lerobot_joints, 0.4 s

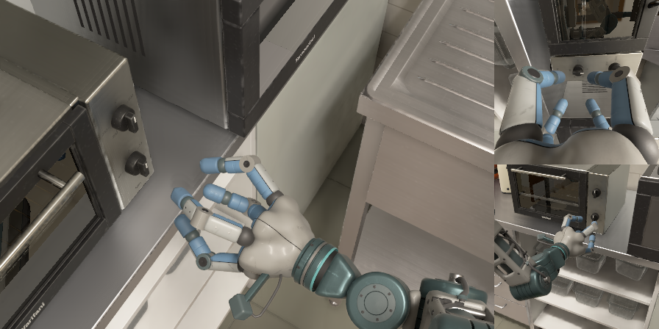R joints -2 127 50 105 -79 -17 -14, 232 -539 993, 57 -82 -5, -60 -45 66, 60, tips 0 -40 157, 39 0 156, 0 39 156, -39 0 156. Torso joints 542. Camera 316 -94 1751, -17 -52 -84, -94 34 -1
{"j1.pos": -2.1, "j2.pos": 127.1, "j3.pos": 49.8, "j4.pos": 104.9, "j5.pos": -78.5, "j6.pos": -16.9, "j7.pos": -14.0, "grip.pos": 37, "thumb_x.pos": 0.0, "thumb_y.pos": -40.4, "thumb_z.pos": 156.8, "index_x.pos": 38.7, "index_y.pos": 0.0, "index_z.pos": 156.3, "middle_x.pos": 0.0, "middle_y.pos": 38.6, "middle_z.pos": 156.3, "ring_x.pos": -38.6, "ring_y.pos": 0.0, "ring_z.pos": 156.3, "t1.pos": 542.2}

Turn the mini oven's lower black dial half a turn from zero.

{"j1.pos": -0.1, "j2.pos": 124.3, "j3.pos": 55.2, "j4.pos": 98.1, "j5.pos": -81.9, "j6.pos": -15.2, "j7.pos": -17.1, "grip.pos": 43, "thumb_x.pos": 0.0, "thumb_y.pos": -44.1, "thumb_z.pos": 157.2, "index_x.pos": 43.7, "index_y.pos": 0.0, "index_z.pos": 157.6, "middle_x.pos": 0.0, "middle_y.pos": 43.7, "middle_z.pos": 157.6, "ring_x.pos": -43.7, "ring_y.pos": 0.0, "ring_z.pos": 157.6, "t1.pos": 542.2}
